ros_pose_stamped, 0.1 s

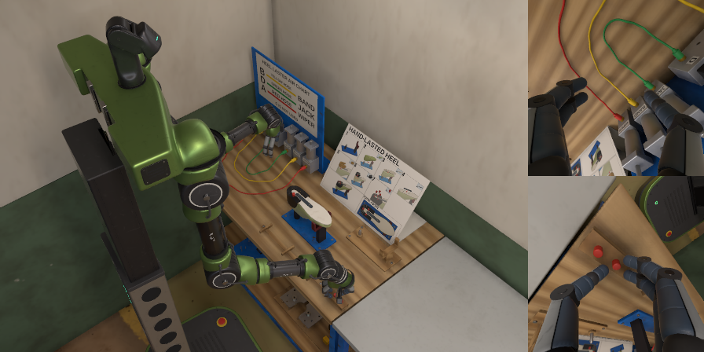R 454 -303 836, 1 21 -98, -83 55 11, 20, tips 0 -19 146, 12 18 147, -12 18 147. L 599 349 961, -6 7 -100, 79 62 0, 80, tips 0 49 146, 12 -48 147, -12 -48 147. Base. Camera -202 -1108 2506, 32 62 -72, 86 -51 -6
right_pose: {position: {x: 0.4536, y: -0.3033, z: 0.8361}, orientation: {x: -0.464, y: 0.880, z: 0.090, w: 0.052}}
right_gripper: {position: 0.0198}
right_thumb: {thumb_x: 0.0000, thumb_y: -0.0189, thumb_z: 0.1456}
right_index: {index_x: 0.0115, index_y: 0.0184, index_z: 0.1469}
right_middle: {middle_x: -0.0115, middle_y: 0.0176, middle_z: 0.1465}
left_pose: {position: {x: 0.5994, y: 0.3485, z: 0.9609}, orientation: {x: -0.436, y: -0.899, z: -0.018, w: 0.041}}
left_gripper: {position: 0.0800}
left_thumb: {thumb_x: 0.0000, thumb_y: 0.0492, thumb_z: 0.1458}
left_index: {index_x: 0.0115, index_y: -0.0479, index_z: 0.1465}
left_middle: {middle_x: -0.0115, middle_y: -0.0478, middle_z: 0.1467}
base: {forward: 0.0000, left: 0.0000, turn_left: 0.000}

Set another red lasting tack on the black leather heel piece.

right_pose: {position: {x: 0.4533, y: -0.3024, z: 0.8345}, orientation: {x: -0.464, y: 0.880, z: 0.089, w: 0.052}}
right_gripper: {position: 0.0194}
right_thumb: {thumb_x: 0.0000, thumb_y: -0.0181, thumb_z: 0.1450}
right_index: {index_x: 0.0115, index_y: 0.0181, index_z: 0.1470}
right_middle: {middle_x: -0.0115, middle_y: 0.0172, middle_z: 0.1461}
left_pose: {position: {x: 0.5992, y: 0.3484, z: 0.9609}, orientation: {x: -0.436, y: -0.899, z: -0.018, w: 0.041}}
left_gripper: {position: 0.0803}
left_thumb: {thumb_x: 0.0000, thumb_y: 0.0490, thumb_z: 0.1453}
left_middle: {middle_x: -0.0115, middle_y: -0.0475, middle_z: 0.1466}
base: {forward: 0.0000, left: 0.0001, turn_left: 0.000}
